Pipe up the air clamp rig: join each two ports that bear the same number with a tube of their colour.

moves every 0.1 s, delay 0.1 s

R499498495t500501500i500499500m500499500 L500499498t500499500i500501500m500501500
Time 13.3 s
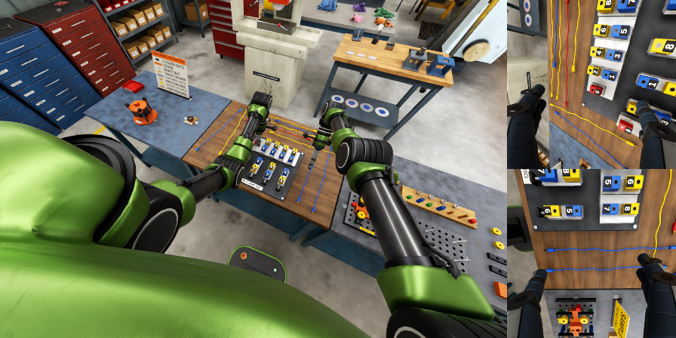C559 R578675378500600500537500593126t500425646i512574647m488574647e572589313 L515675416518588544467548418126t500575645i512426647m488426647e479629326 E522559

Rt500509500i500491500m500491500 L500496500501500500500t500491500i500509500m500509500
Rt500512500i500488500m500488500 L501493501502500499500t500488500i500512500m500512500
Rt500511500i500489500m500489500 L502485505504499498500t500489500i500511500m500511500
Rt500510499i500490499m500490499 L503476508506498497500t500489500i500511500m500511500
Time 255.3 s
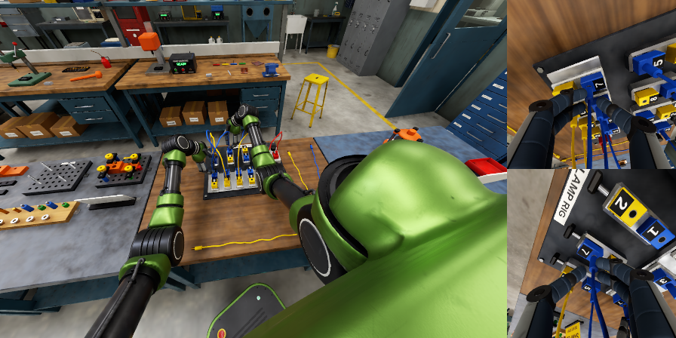C548 R468653435474596490573512432012t500485645i512514646m488514647e518620347 L450653390527596504527489596011t500515645i512486646m488486647e441614285 E462548

Rt500505500i500495500m500495500 Lt500495500i500504500m500505500
Rt500505500m500495500 Lt500495500i500504500m500505500
Rt500505500i500495500m500495500 Lt500495500i500504500m500505500
R500500498t500505500i500495500m500495500 L500501498t500495500i500505500m500505500
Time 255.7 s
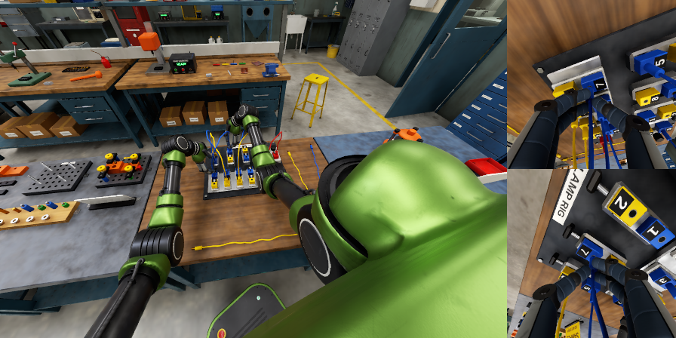C548 R469653435474596489573511432001t500491645i512509646m488509647e518619347 L450653389528596503528489595001t500509645i512491646m488491647e441614285 E462548

R500503498t500501500i500495500m500499499 L500503498t500495500i500505500m500501500
R500506499i500495500 L500506498t500499499i500505500m500500499
R500509499t500499499i500495500 L500510499t500500499i500505500
R500512499t500507497i500497498m500493498 L500513499t500498499i500501500m500503499
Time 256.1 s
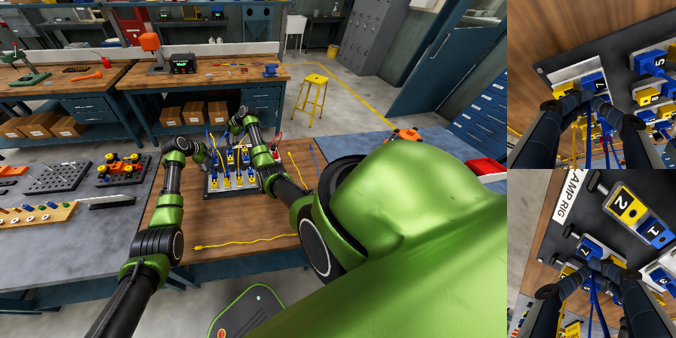C548 R468654435474596489573512432000t500492646i512503647m488509647e518620348 L450653390528596504528488595000t500507646i512496647m488490647e441614286 E462548

R500515499 L500515499t500493498i500503498m500507498
R500518499 L500517499
R500521499 L499520499
R500524500 L499524499
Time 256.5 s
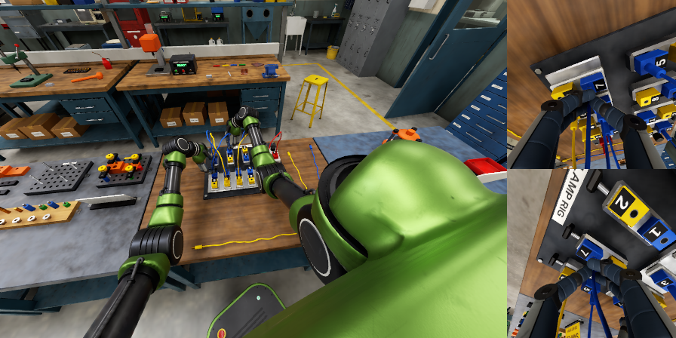C548 R468655437473596490573513432000t500493645i512503646m488509647e518619350 L450654392528596505528487595000t500506645i512497646m488490647e440614288 E462548

R500527500 L499527499
R501526499 L499526498
R501529499 L499529497
R501530499 L499530498498500501500
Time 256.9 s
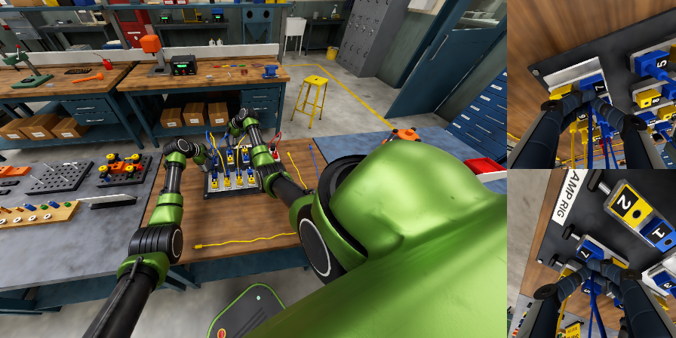C548 R467656438473596490572514432000t500492645i512502645m488508646e517619351 L449656393529596506527486595000t500507645i512497646m488491647e440613290 E462548

hold
hold
hold
R500513499499500499500t500505499i500501500m500496499 L500513498498500501500t500495498i500500499m500505499
R500499498500500500500t500498500i500507501m500502500 L500499497500500500500t500502500i500493501m500499500
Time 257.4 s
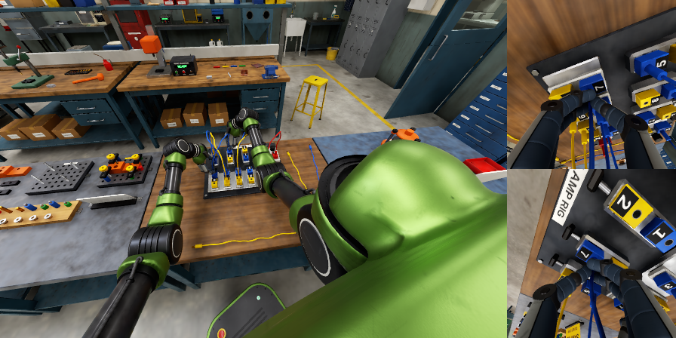C548 R467656439472596491572514432000t500492645i512502645m488508646e517619352 L449656394529596507527485595000t500507645i512497646m488491646e439613290 E462548

R500496498t500491501i500515502m500509501 L500496498t500511500i500486501m500492500
Rt500488501i500516501m500511501 L500495498t500513500i500484501m500489500
R501495497t500488501m500512501 Lt500513501m500489501
Rt500494500m500511501 L501495495t500506500m500491500
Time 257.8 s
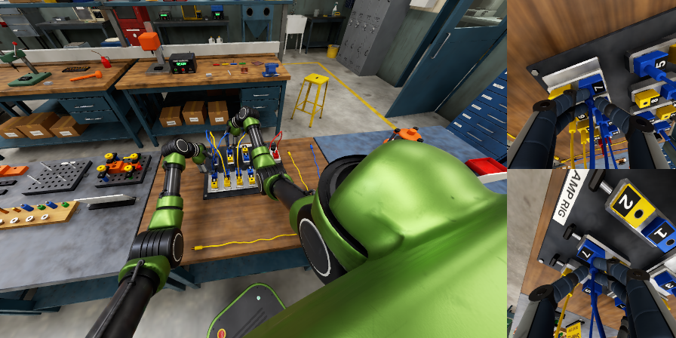C548 R468655435472596490572514432012t500484645i512514647m488513646e519621346 L450655390529595506527486595012t500515645i512486646m488486646e441615284 E462548

R502490497t500498500m500504500 L500491496m500497500
R504484499m500500501 L496485497m500500501
R508470503m500498500 L491471498m500501500
R512455505 L485456497
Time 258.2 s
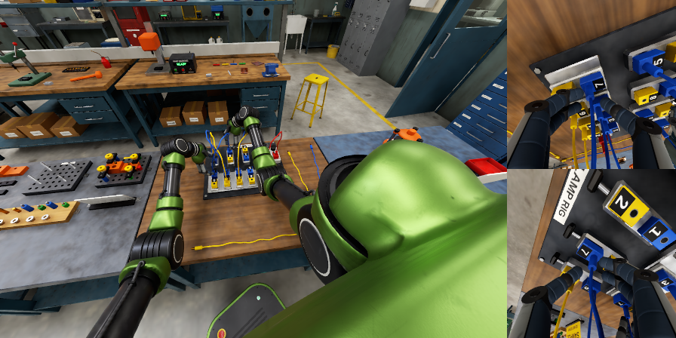C548 R469653435472596491572514432025t500479646i512520646m488522647e519621346 L450652390529596507527485595025t500521645i512480647m488479646e441616284 E462548

R517439506 L481442495m500501500
R520428506502500501500 L479435491499500502500
R521420502505500501500 L481441482497499507500
R523419498509499501500 L485455473495499513500
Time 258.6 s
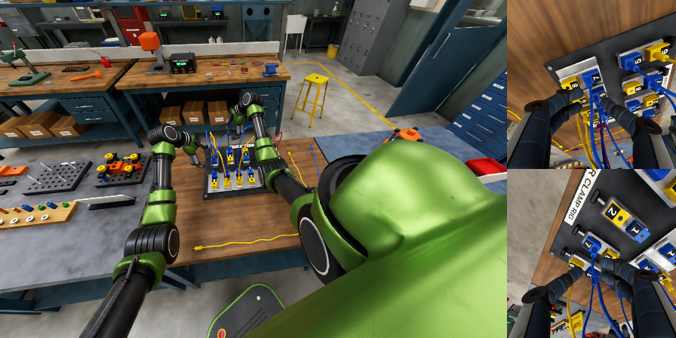C548 R474636437472596491572515432024t500479646i512520647m488520647e520615351 L445636389528596507527485595024t500521645i512480647m488480647e438612286 E462548

R532426492512498500500 L490474463494498518500
R545437486514498497500 L495489457493498521500
R560452482514498493500 L499501455494499522500
R571466478513498489500 L502507456494500521500
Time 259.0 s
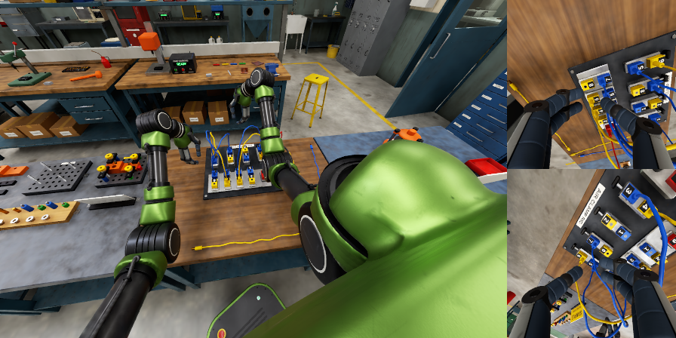C548 R481613437471596501573522435024t500479646i512520647m488520647e525612354 L440625381515599502527494596024t500521645i512480647m488480647e440613286 E462548

R577478475511499487500 L504510458495501519500
R580487472509499485500 L504511460495501518500
R580495469507500484500 L504513460496501517500
R579503465506501484500 L505514459496501517500
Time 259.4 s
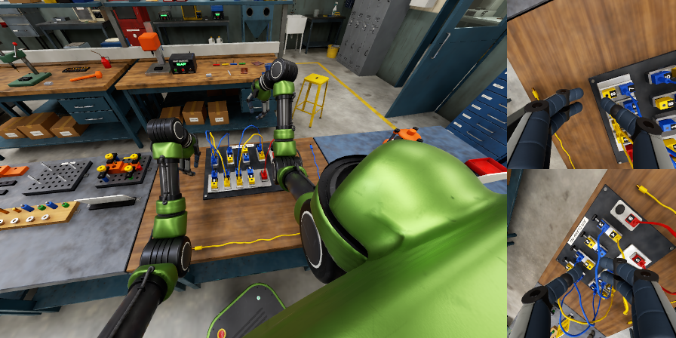C548 R508602430484597516577522440024t500479646i512520647m488520647e533616353 L440627365489599496527507596024t500521645i512480647m488480647e446622280 E462548

R576512461505503484500 L506515458496501517500
R573520458504504485500 L508516458496500517500
R569528454503505486500 L508517458496500517500
R564534451502507487500 L508519457497500517500
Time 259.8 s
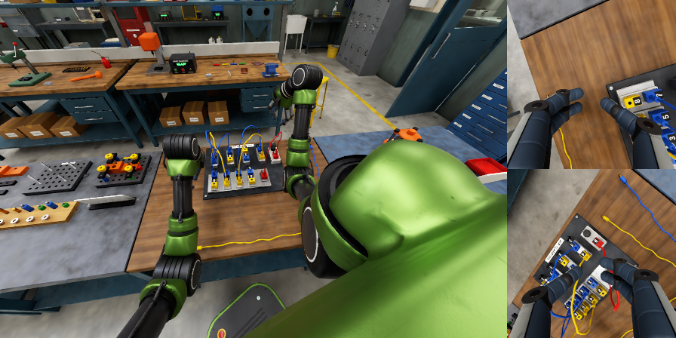C548 R533604418502597523579513440024t500479646i512520647m488520647e543624347 L442632352470595492526516595024t500521645i512480647m488480647e452631272 E462548

R558539448501508488500 L508519457497501517500
R553543445501509488500 L507520457497501518500
R550545443500509489500 L507520458496501518500
R548546441500509489500 L507520458496501519500
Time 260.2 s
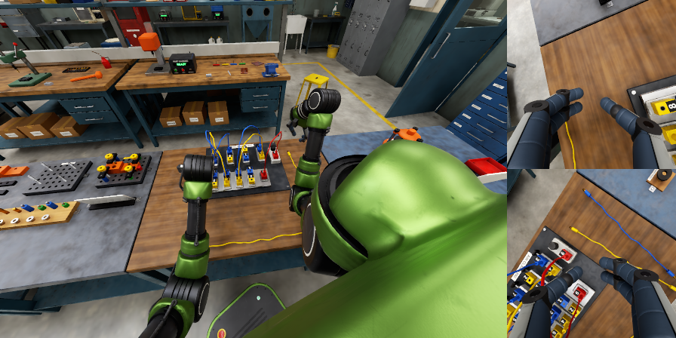C548 R552614405515596525575505434024t500479646i512520647m488520647e549637332 L443637340455589490523522595024t500521645i512480647m488480647e458640261 E462548

R547545441499510490500 L507520459497500518500
R546545441499510490500 L507521460497500518500
R545545441499510490500 L506522462497500518500
R545546441498510489500 L506524464497500518500
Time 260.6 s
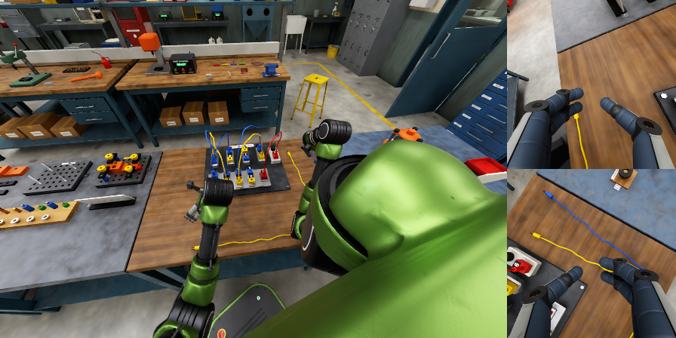C548 R570631384530593523567496426024t500479646i512520647m488520647e549649311 L445645326435575487517531593024t500521645i512480647m488480647e461647248 E462548

R545546441497510488500 L506526466498500518500
R544546442496509488500 L506528468499500518500
R541545442496509488500 L506530470500501518500
R536541444496508489500 L505532473500501517500
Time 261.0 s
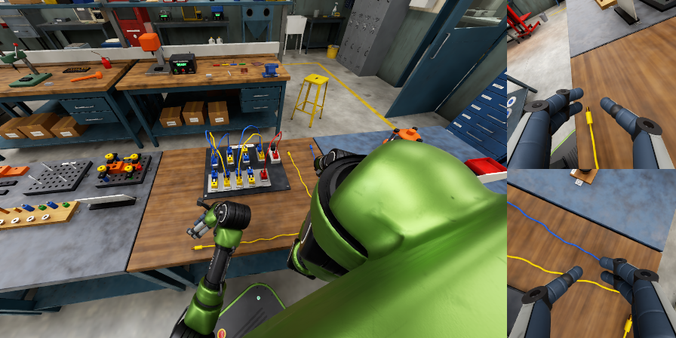C548 R585647365544588516558487419024t500479646i512520647m488520647e544656288 L447653315421560485510536593024t500521645i512480647m488480647e461652235 E462548

R527532454496506491500 L504533478500502514500
R518521467497504494500 L502532485500501509500
R509511482 L501527491500501505500
L500520496
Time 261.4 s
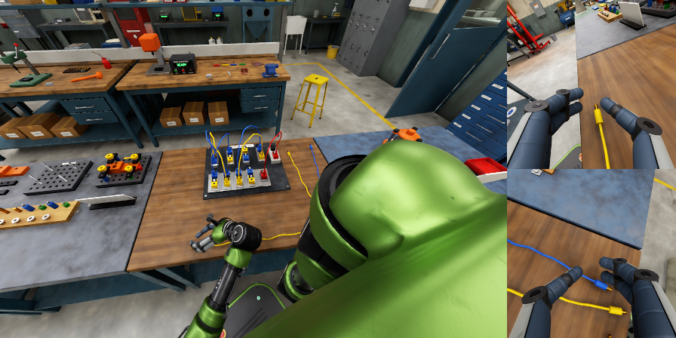C548 R596658350554584509550478416024t500479646i512520647m488520647e535657272 L448663308412546487506538592024t500521645i512480647m488480647e459655225 E462548

R501501497 L500512498
hold
L500501499
hold
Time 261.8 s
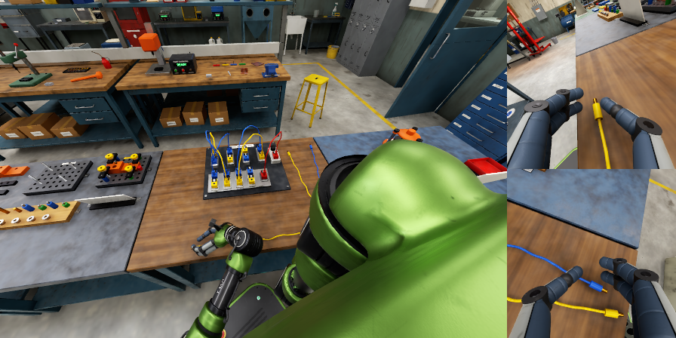C548 R597660348555583508549477416024t500479646i512520647m488520647e534657270 L449668307411544487505538592024t500521645i512480647m488480647e458656223 E462548

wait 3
L499500499
hold
hold
L499503500t500496501i500504500m500504500
L499507500
L499512500t500499500i500501500m500501500
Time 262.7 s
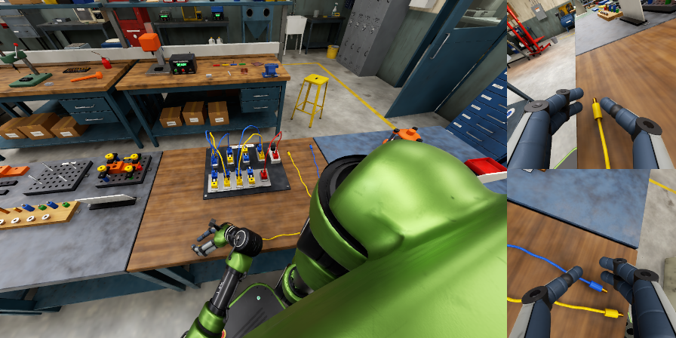C548 R597660348555583508549477416024t500479646i512520647m488520647e534657270 L448669307411544487505538592024t500521645i512480647m488480647e458656223 E462548

L500514499t500492497i500507498m500508498
L500514499t500499500i500501500m500501500
L500513499501501500500
L500511499
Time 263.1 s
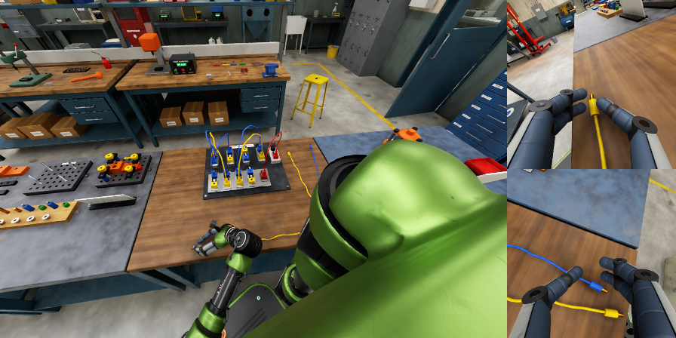C548 R597660348555583508549477416024t500479646i512520647m488520647e534657270 L448672307411544487505538592013t500515644i512485646m488486646e458656222 E462548

L500510499
L500509499500500500500
L499507499
Lt500501500
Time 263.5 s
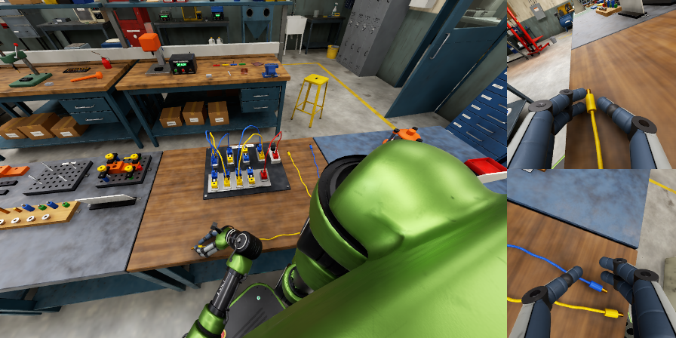C548 R597660348555583508549477416024t500479646i512520647m488520647e534657270 L448676307411544488506537593015t500516645i512484646m488484647e458656222 E462548

hold
Lt500503501
Lt500504501
hold
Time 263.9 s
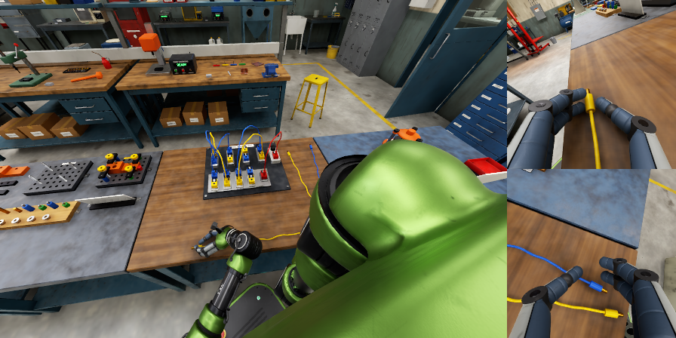C548 R597660348555583508549477416024t500479646i512520647m488520647e533657270 L448677308411543488506537593013t500514645i512484646m488484647e458656222 E462548

Lt500505502
Rt500503499i500498499m500497499 Lt500498501i500505500m500505500
Rt500514495i500490497m500489497 L500503497
Rt500505498i500497499m500496499 Lt500497501i500505500m500506500
Rt500515494i500488496m500488496 Lt500502501i500505500m500501500
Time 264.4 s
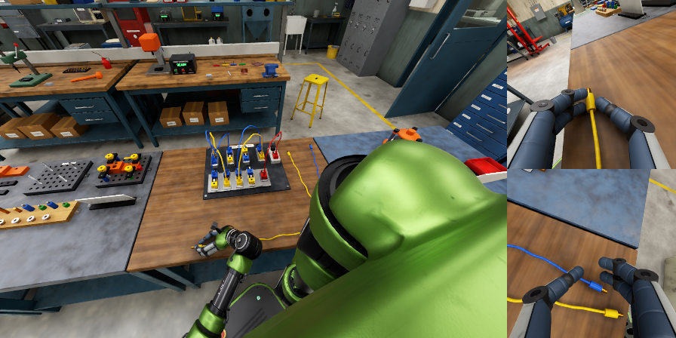C548 R597660348555583508549477416017t500483644i512517646m488517646e533657270 L448677308411543488506537593009t500513645i512487647m488486647e458656222 E462548

Rt500500501i500500501m500499500 Li500505500
Rt500494503i500504502m500504502 Li500505500
Lt500499500i500501500m500503499
Lt500488495i500508496m500513495
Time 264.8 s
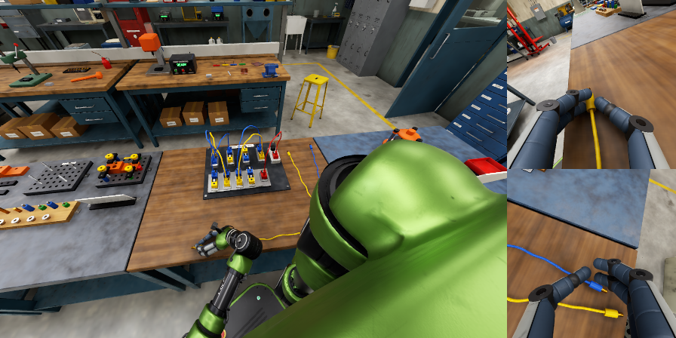C548 R597660348555583508549477416003t500491642i512511644m488510644e533657270 L448677308411544488506537593006t500513645i512492647m488486648e458656222 E462548

L499501497t500476487i500517490m500522490
R500499499500500499500 L499497497t500470481i500522487m500529485
R496498499499501498500 L499490497500500498500t500474483m500530484
R490497499498502496500 L499482497501500496500t500476485i500514492m500531483
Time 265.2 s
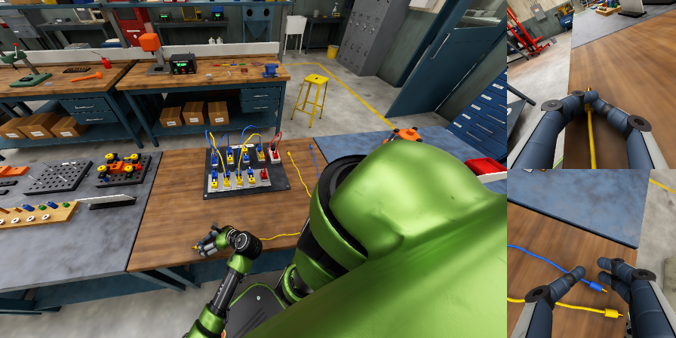C548 R597660348555583508549476416017t500483645i512517646m488516647e534657270 L448677307411544488506538592000t500507642i512502642m488486647e458656222 E462548

R478495499497504492500 L499478496502499492500t500481490i500509495m500528486
R465493498495506487500 L499478495502499487500t500487494i500505497m500524489
R452490496495507483500 L499481493503499484500t500492498i500501500m500519492
R444486493495507479500 L499484492503500481500t500492497i500501500m500518492
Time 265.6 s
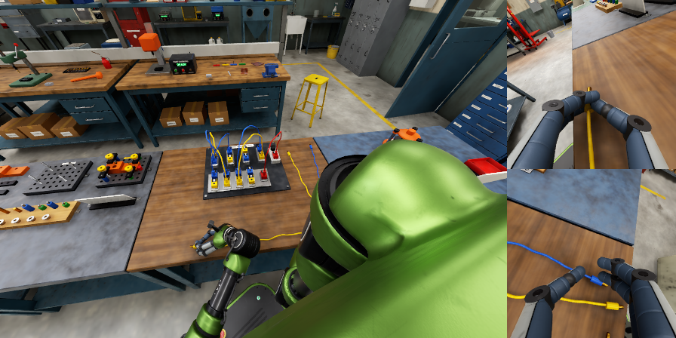C548 R591658348561579503543470415017t500483645i512517646m488516647e533657266 L448671306415551488508536593000t500507643i512502642m488486648e457656221 E462548

R440486489496507478500 L499488491504500481500
R440488485496506477500 L500490491504501481500
R445493479498505477500 L500492491503501482500
R454500473499504478500 L501493491502501484500
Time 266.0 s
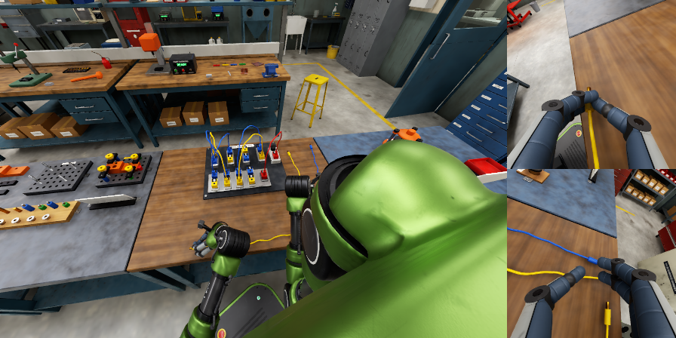C548 R576655346576565494529458414017t500483645i512517646m488516647e539656259 L449667305426566490514531594000t500508644i512501643m488486648e456656219 E462548

R467507466503500481500 L501494492501500488500
R482514461506494487500 L502496493501499492500
R495519460508489493500 L503497494500497497500
R505523463509486499500 L503498495499496500500
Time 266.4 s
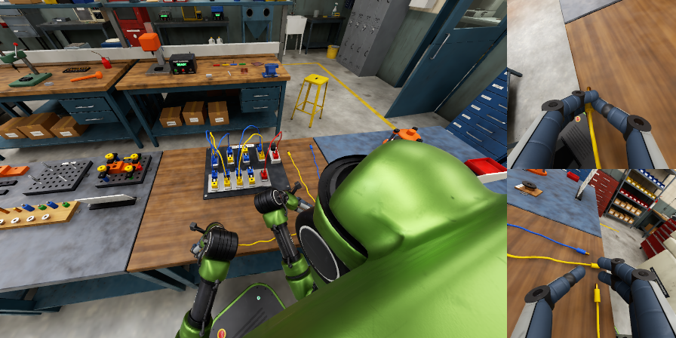C548 R561655335590543494516453413017t500483645i512517646m488516647e551653251 L449665302439579492520525595000t500508644i512501643m488486648e454657217 E462548

R508525470507487502500 L503499497499496502500
R507527480505490503500
R504524488503494502500
R502519494 L500500500500499501500m500519492
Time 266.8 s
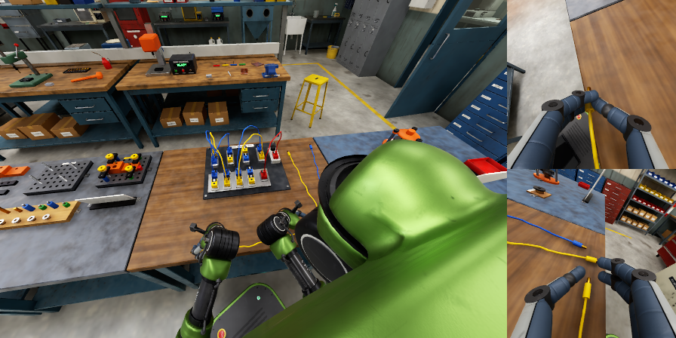C548 R562662326590542509528460413017t500483645i512517646m488516647e567643235 L450665301439578489516526595000t500508644i512501643m488486648e454657219 E462548

R501512497
R500506499
hold
hold
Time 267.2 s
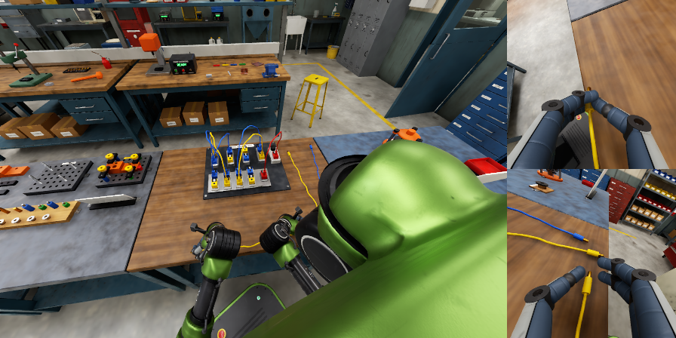C548 R563668324589543513531462413017t500483645i512517646m488516647e571640233 L450665301438578488515526595000t500508644i512501643m488487648e455656219 E462548

hold
hold
hold
R500500500
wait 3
R498503499t500502500i500499500m500498500
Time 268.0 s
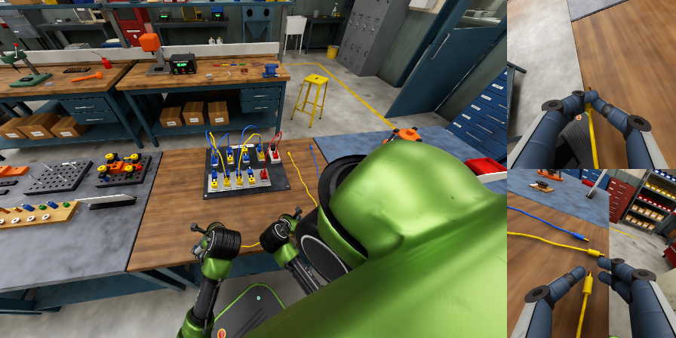C548 R563669324589543513531462413017t500483645i512517646m488516647e570640233 L450665301438578488515526595000t500508644i512501643m488487648e455656219 E462548

R497506497500499501500t500507497i500495498m500494498
R495511496t500503499i500498499m500497499
R495514495t500498501i500500501m500501501 Lm500520491
R496514496m500503501
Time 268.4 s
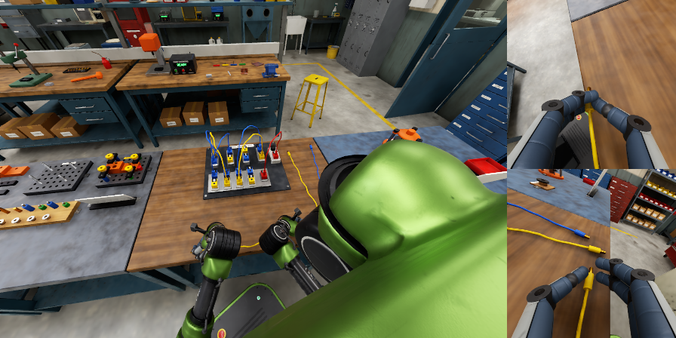C548 R562670324589544514532462413009t500487643i512514645m488513645e572640233 L450665301438578488515526595000t500508644i512501643m488487648e455656219 E462548

R498513497
R499511499
R499510499
R499508499
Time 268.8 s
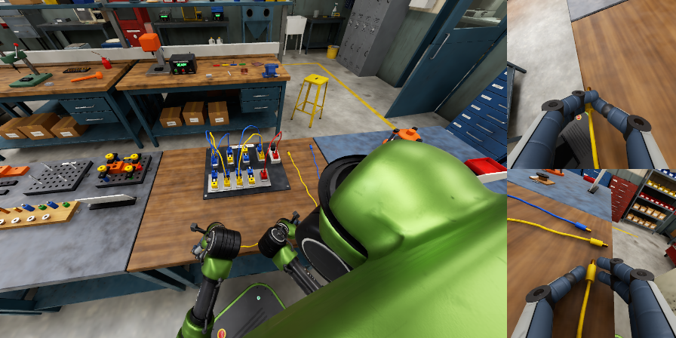C548 R561675323589544514532462413016t500483645i512516647m488515647e573640235 L450665301438578488515526595000t500508644i512501643m488487648e455656219 E462548

R500507499
R500505499
hold
hold
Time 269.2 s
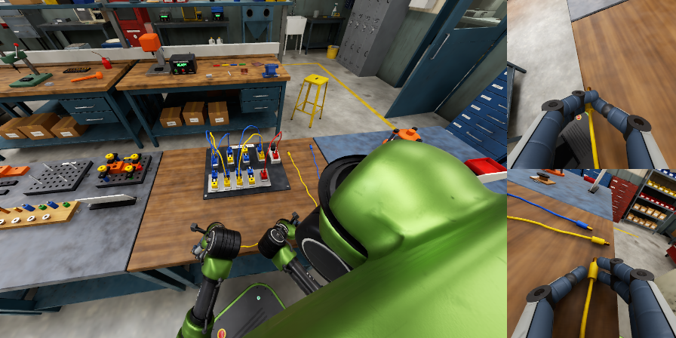C548 R561677324589543515532463413014t500485645i512516647m488516647e573640235 L450665301438578488515526595000t500508644i512501643m488487648e455656219 E462548

Rt500502501i500495500m500496500
R500503498t500503501i500494500m500495500 Lt500491497
Rt500503501i500494500m500495500
Rt500498501i500494500m500500499
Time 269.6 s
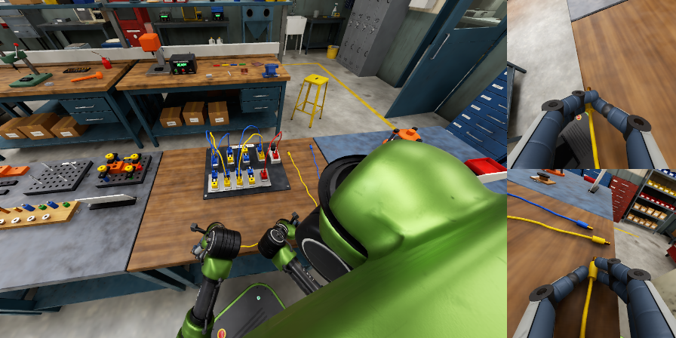C548 R561677324589543515532463413008t500488645i512512647m488514647e573640235 L450665301438578488515526595000t500509644i512501643m488487648e455656219 E462548

Ri500494499m500500499
R501502498t500505498i500495498m500494498
Rt500517492i500487493m500483494
R501501498t500528483i500480488m500475488
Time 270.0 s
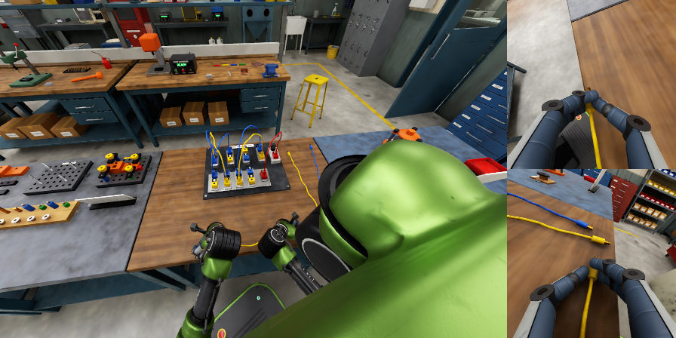C548 R561677324589543514532463413003t500489645i512505646m488514647e573640235 L450665301438578488515526595000t500509645i512501643m488487647e455656219 E462548

R500497498t500528482i500480488m500471486
R500492499i500485491m500470485
R499480501500500501500t500524485m500469484 L500499500500501499500
R495469505499501502500t500518490i500491495m500472486 L499498501500501498500
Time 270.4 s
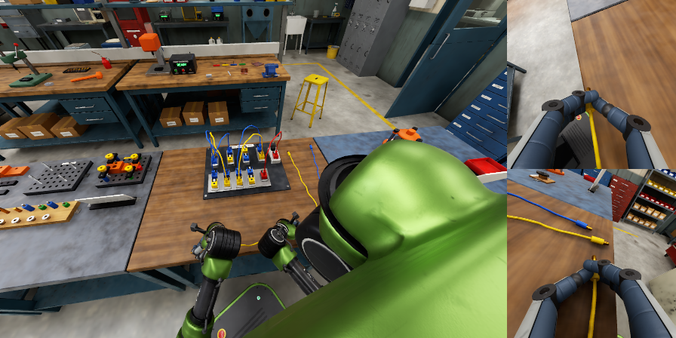C548 R561676323589544514532462413000t500494642i512498642m488515647e573640235 L450665301438578488515526595000t500509645i512501643m488487647e455656219 E462548

R487460514499501504500t500513494i500495497m500477489 L498495505501502494500
R477456524498502506500t500507498i500499500m500481492 L496491510501502491500
R467455537498501509500t500507498i500499500 L495486516502503487500
R459456547497500512500t500508497m500482492 L494482521503505484500
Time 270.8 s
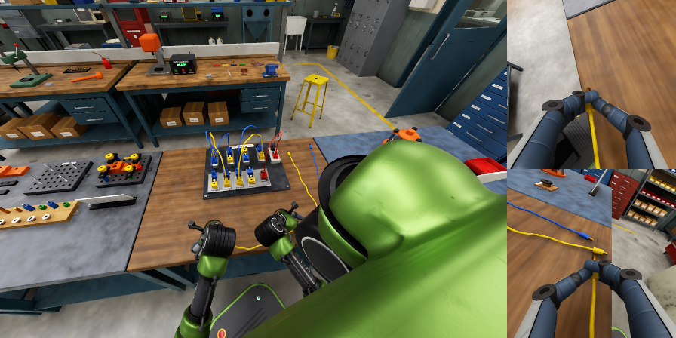C548 R557665327587547513533462413000t500493643i512499642m488515647e568644238 L450664303442581490518525595000t500509645i512501643m488487647e454656221 E462548

R455456554497498514500 L494480525504506482500
R453456557498496516500 L494478527505506482500
R453456557500494518500 L495478529505505484500
R454456557502492521500 L497478530504505485500
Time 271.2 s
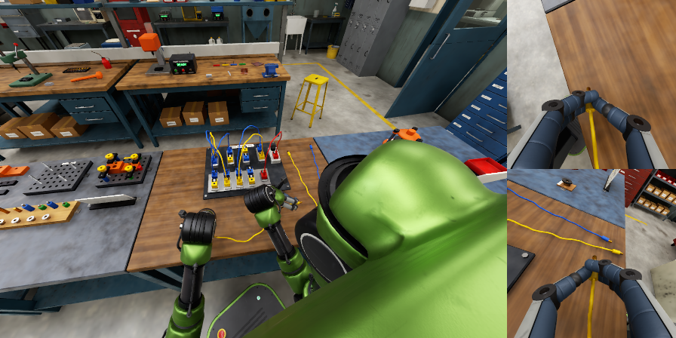C548 R541649346577562512541466415000t500492644i512499643m488514647e548655261 L448657312460592497528516595000t500509645i512501643m488487647e454655227 E462548

R454455555504490522500 L498479532503504486500
R455453554505489523500 L499480533502504487500
R455451552506488523500 L499480534501503488500
R455449550506487522500 L500480535501503488500
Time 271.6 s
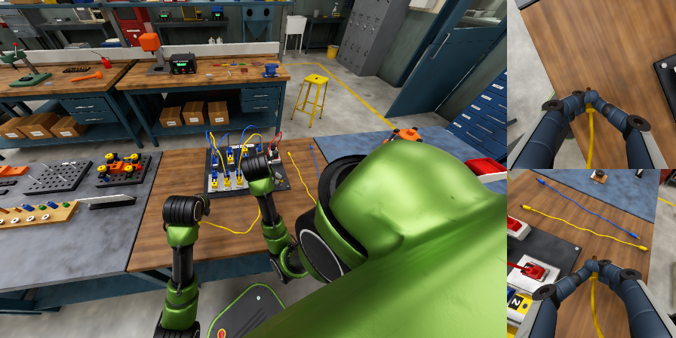C548 R526635364558579522556481420000t500492644i512499643m488514647e531656288 L448651323475597501535508593000t500509645i512501643m488487647e453652238 E462548

R455448548506486521500 L500480536500503488500
R455447548505486520500t500513494i500495497m500479491 L500480536500503488500
R455448548503485518500t500516492i500492496m500477489 L499480537499503488500
R454450550500484516500t500519490i500490494m500474487 L499480537500503488500
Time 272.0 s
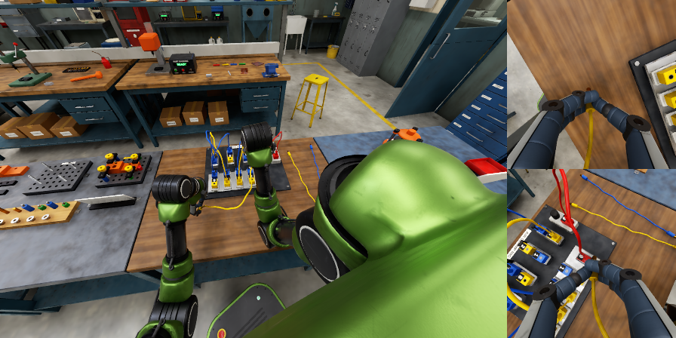C548 R510619381533588534570501429000t500492644i512499643m488514647e521648312 L448645335488599501539503592000t500509645i512501643m488487647e450646251 E462548

R452454551496484515500t500521488i500489493m500472485 L499480539500503487500
R450459553492483514500t500524486i500487492m500469483 L499480540500503487500
R447466554487482512500t500524485i500486492m500468483 L500481541500503486500
R447475554482481512500i500487492m500468482 L501482543500503485500
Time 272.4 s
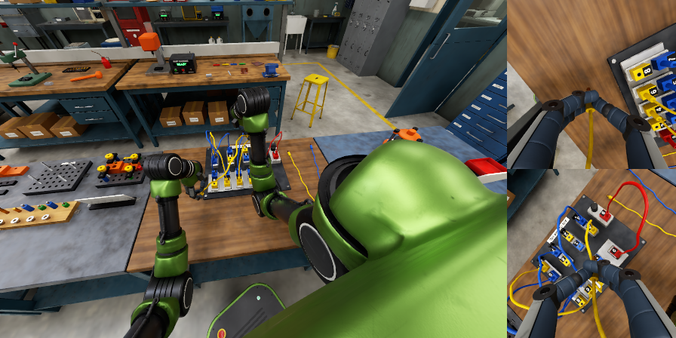C548 R496606397515593534580509441000t500493643i512497642m488514647e515634333 L448639346501600501542499591000t500509645i512501643m488487647e446639263 E462548

R449488551478481512500 L501483543500504484500
R454503547475480512500 L501485543500505483500t500489495i500504498m500521489
R463524538473480513500 L500488540499505483500t500486493i500506496m500524487
R472542530472481513500 L501492536499505483500t500483491i500509495m500526486
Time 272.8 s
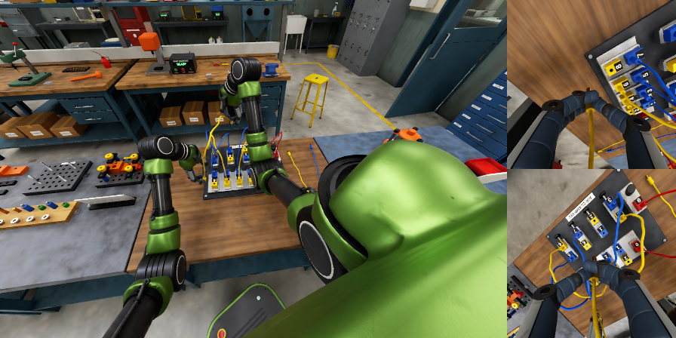C548 R479600414497599513590508457000t500494643i512496641m488514647e513615349 L449634361518598499545492589000t500509644i512501643m488487647e442628274 E462548

R482561521474484515500 L500497530499505484500t500480489i500510494m500528485
R490573513476487515500 L501502525499505486500t500477487i500512493m500530483
R496578505480491514500 L500511519500504489500t500475485i500513492m500533481
R498576501484494512500 L500520514500503491500t500480489i500509494m500529483
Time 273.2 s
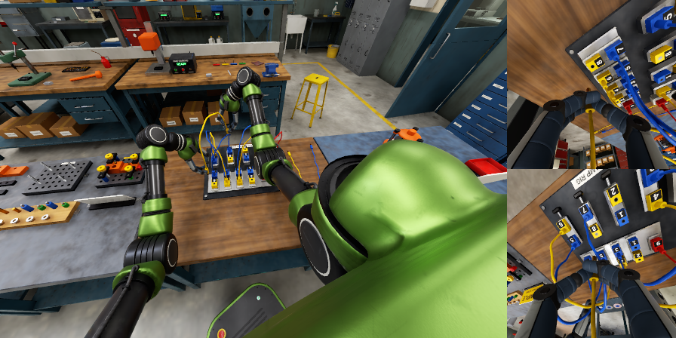C548 R471620422481596477596512474000t500494643i512496641m488514647e517607355 L450633373537593495549485586000t500508644i512504641m488487647e437619281 E462548

R499567498490497508500t500526483m500471485 L500530508t500486493i500504497m500525487
R500557497494499505500 L500535504500501496500t500492497i500499500m500521490
R500545497t500521487i500491495m500474488 L500535500t500492497m500520490
R500536497500500501500t500516492i500495498m500478491 L500532498
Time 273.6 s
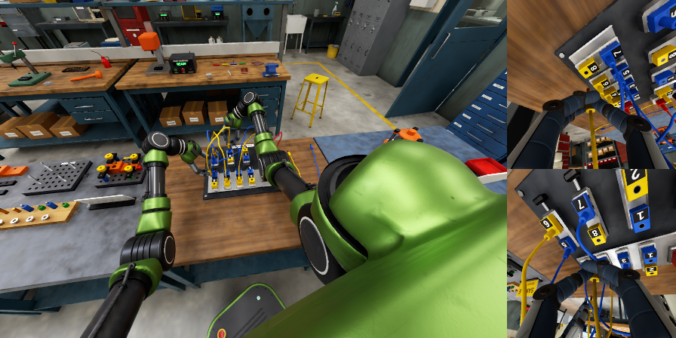C548 R470641422474590465595518476000t500494642i512496641m488515647e520610354 L450642376543590494549482585000t500509644i512503642m488488647e435617282 E462548

R500525497t500510495i500499500m500483493 L500524498
R500516498t500510496i500499500 L500516498
Rm500483493
hold
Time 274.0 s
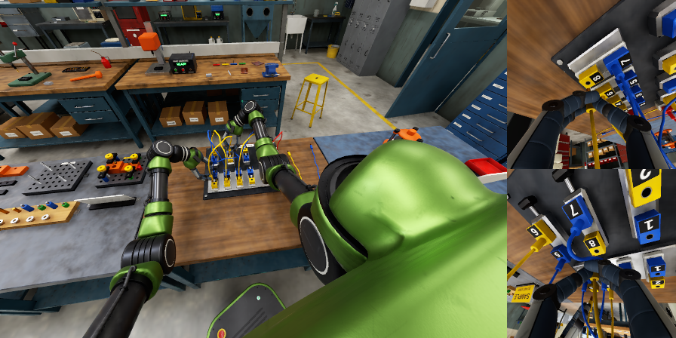C548 R470650422474590465595519476000t500493643i512499643m488515648e521612353 L450650376544590494549482585000t500510645i512502642m488488647e435619281 E462548

R500500498 L500500498
hold
hold
hold
hold
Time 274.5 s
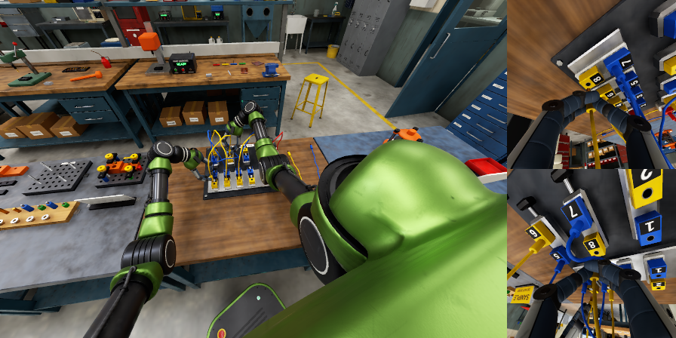C548 R470651422474590465595519476000t500493643i512499643m488515648e521613353 L450651376544590494549482585000t500510645i512502642m488488647e435619281 E462548

hold
R500498497
hold
hold
hold
